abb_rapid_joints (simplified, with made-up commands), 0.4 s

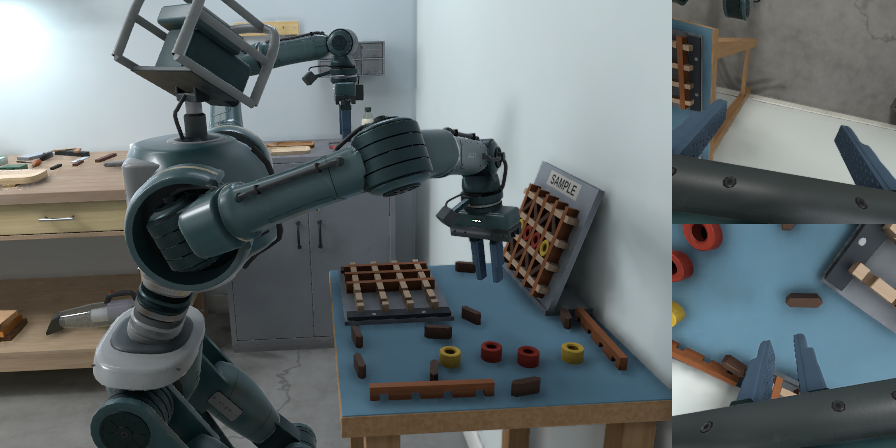R joints 113 19 -114 84 107 -74 14, 530 -73 93, 13 0 -99, -70 70 -9, 21. L joints 14 129 6 108 133 -98 18, 307 394 281, 0 0 -100, 0 100 0, 110. Torso joints 326. Base. Camera 235 -1035 491, 3 96 -29, 100 -4 -3
T_ROB_R: MoveAbsJ [113.4,19.0,-113.5,83.5,107.5,-74.1,13.8], v10, fine, tool0;
T_ROB_R: g_MoveTo 21.0;
T_ROB_L: MoveAbsJ [14.4,128.6,6.4,107.5,133.1,-97.7,17.8], v10, fine, tool0;
T_ROB_L: g_MoveTo 110.0;
Set_torso [326.0];
Set_base [0.0,0.0,0.0];

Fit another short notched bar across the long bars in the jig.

T_ROB_R: MoveAbsJ [109.6,21.4,-113.0,70.7,104.5,-74.5,-18.0], v300, fine, tool0;
T_ROB_L: MoveAbsJ [14.4,128.7,6.5,107.4,133.1,-97.8,17.8], v10, fine, tool0;
Set_torso [324.6];
Set_base [0.0,-0.2,0.0];
